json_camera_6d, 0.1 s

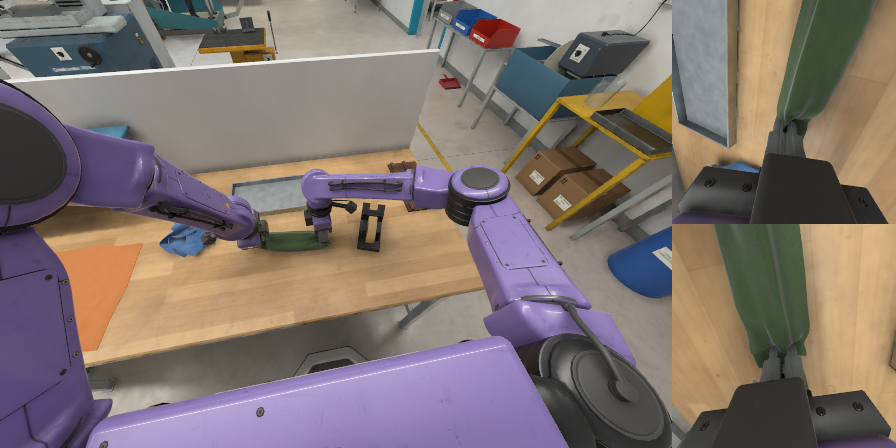R -41 39 715, 2 64 77, -18 -75 64, 9. L -229 36 667, -7 23 97, 17 96 -21, 4. Base. Head -10 55. Camera 624, 0 -57 -82
{"right": {"position": [-0.041, 0.039, 0.715], "rotation": [-0.984, 0.149, -0.098, -0.177, -0.752, 0.635], "gripper": 0.009}, "left": {"position": [-0.229, 0.036, 0.667], "rotation": [0.984, -0.148, 0.102, 0.167, 0.962, -0.215], "gripper": 0.004}, "base": [0.000, 0.000, 0.000], "head": [-0.173, 0.960]}

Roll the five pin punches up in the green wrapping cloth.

{"right": {"position": [-0.041, 0.038, 0.712], "rotation": [-0.984, 0.148, -0.100, -0.178, -0.774, 0.607], "gripper": 0.006}, "left": {"position": [-0.229, 0.036, 0.666], "rotation": [0.984, -0.149, 0.103, 0.168, 0.963, -0.213], "gripper": 0.000}, "base": [0.000, 0.000, 0.000], "head": [-0.173, 0.960]}
